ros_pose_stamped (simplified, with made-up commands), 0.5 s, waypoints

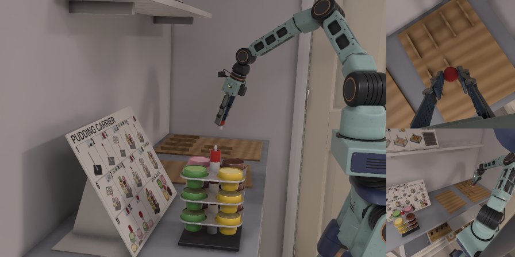R 493 -437 140, 32 -13 -94, -34 -94 2, 35. Base. Camera 368 1407 474, 13 -97 -20, -99 -14 3
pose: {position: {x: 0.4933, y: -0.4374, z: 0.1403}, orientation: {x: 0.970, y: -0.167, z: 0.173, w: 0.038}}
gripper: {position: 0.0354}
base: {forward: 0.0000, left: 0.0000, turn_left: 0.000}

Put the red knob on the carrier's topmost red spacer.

pose: {position: {x: 0.4845, y: -0.2371, z: 0.1756}, orientation: {x: 0.981, y: 0.084, z: 0.173, w: -0.011}}
gripper: {position: 0.0259}
